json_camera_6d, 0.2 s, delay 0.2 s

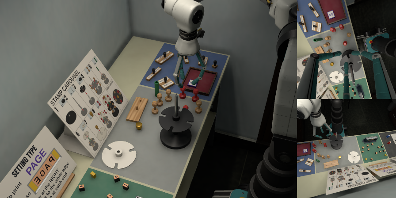R 139 -65 1383, 4 72 69, 34 64 -69, 40, tips 0 -27 199, 23 13 199, -23 13 199. Base. Camera 1140, -4 -71 -70
{"arm": {"position": [0.139, -0.065, 1.383], "rotation": [0.938, -0.262, 0.226, 0.344, 0.641, -0.686], "gripper": 0.040, "thumb": [0.000, -0.027, 0.199], "index": [0.023, 0.013, 0.199], "middle": [-0.023, 0.013, 0.199]}, "base": [0.000, 0.000, 0.000]}

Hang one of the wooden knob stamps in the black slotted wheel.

{"arm": {"position": [0.200, -0.027, 1.480], "rotation": [0.803, -0.439, 0.402, 0.594, 0.546, -0.591], "gripper": 0.040, "thumb": [0.000, -0.026, 0.200], "index": [0.023, 0.013, 0.199], "middle": [-0.023, 0.013, 0.199]}, "base": [0.000, 0.000, 0.000]}
